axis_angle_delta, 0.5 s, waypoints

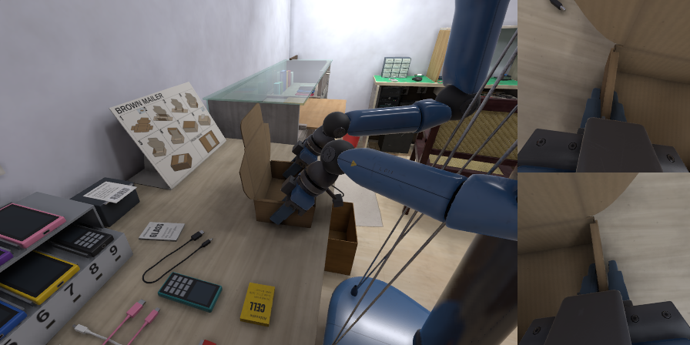R 449 -117 848, 60 3 -80, 15 -98 8, 17. L 416 103 846, 57 10 -81, 16 -99 -1, 13. Base. Camera 266 568 1266, 34 -79 -51, -93 -37 -3

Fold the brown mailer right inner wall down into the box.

right position: -0.1 0.0 -0.2; rotation: -1.00 -0.03 -0.07 0.7; gripper: 3.1
left position: 0.0 -0.1 0.2; rotation: 0.82 -0.57 0.00 0.5; gripper: 5.0
base: 0.0 0.0 0.0
